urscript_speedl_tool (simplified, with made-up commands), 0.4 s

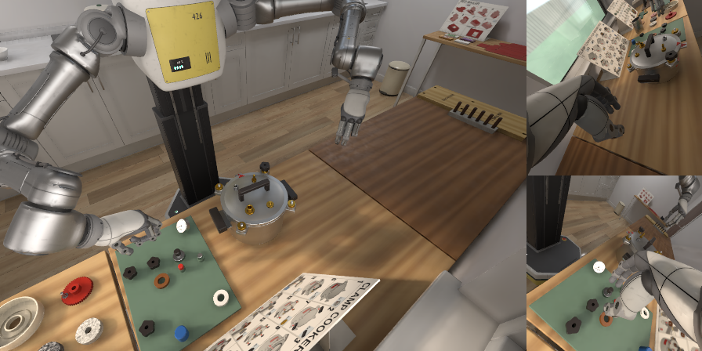R -304 564 316, 0 100 1, 69 0 72, 42, tips 14 22 134, 26 80 135, 7 80 136, -11 43 71. L 266 470 654, 0 100 0, 30 0 96, 32, tips 15 -27 135, 26 -74 136, 7 -75 136, -11 -43 71. Base. Camera 703, 1 71 71, 100 -2 0

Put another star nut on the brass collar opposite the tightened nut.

right: speedl(in_tool([0.000, 0.002, 0.140, 0.00, 0.00, 0.00]), a=5)
right: rq_move(151)
right: set_thumb([0.000, 0.000, 0.000])
right: set_index([0.000, 0.000, 0.000])
right: set_middle([0.000, 0.000, 0.000])
right: set_ring([0.000, 0.000, 0.000])
left: speedl(in_tool([0.000, 0.000, 0.000, 0.00, 0.00, 0.00]), a=5)
left: rq_move(177)
left: set_thumb([0.000, 0.000, 0.000])
left: set_index([0.000, 0.000, 0.000])
left: set_middle([0.000, 0.000, 0.000])
left: set_ring([0.000, 0.000, 0.000])
set_base([0.000, 0.000, 0.000])
